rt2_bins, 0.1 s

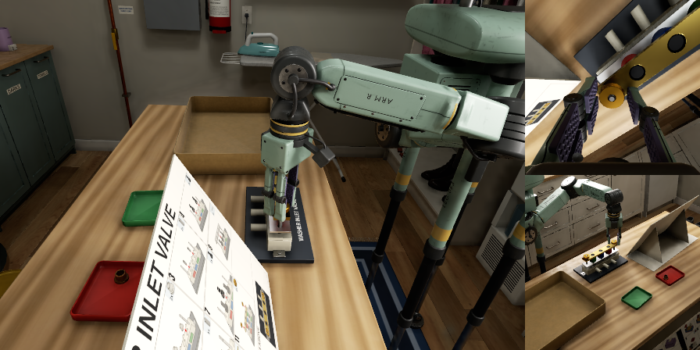R 573 323 1004, 0 0 -100, -64 -77 0, 36. Base. Camera 638 844 1383, -4 -85 -52, -100 2 4

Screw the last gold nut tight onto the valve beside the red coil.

0 128 128 128 128 128 132 178 128 128 128
